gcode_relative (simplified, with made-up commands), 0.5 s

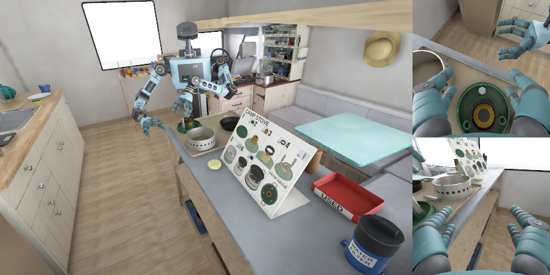R 601 -230 70, 68 69 -26, 71 -70 -1, 98, tips 19 -57 131, 19 57 131, -19 57 131, -19 -57 131. L 534 -71 149, 47 -44 -77, -68 -73 1, 95, tips 19 55 131, 19 -56 131, -19 -55 131, -19 54 131. Base. Camera 1708 84 637, -86 0 -51, 4 100 -6

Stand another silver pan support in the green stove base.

T2 G91 G1 X14.8 Y34.2 Z7.6 A3.0 B9.0 C16.7 S94.2
